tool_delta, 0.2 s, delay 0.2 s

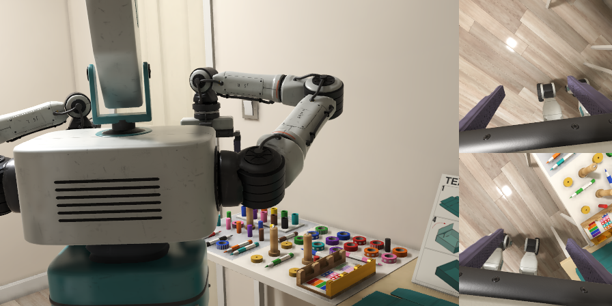R -63 329 1265, 0 100 0, 100 0 -4, 128. L -376 376 1249, 0 100 0, 100 0 -3, 128. Base. Camera 618, -1 20 98, 100 4 0

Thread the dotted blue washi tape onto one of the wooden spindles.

R501500500500500500500 L501500500500500500500 B546500499
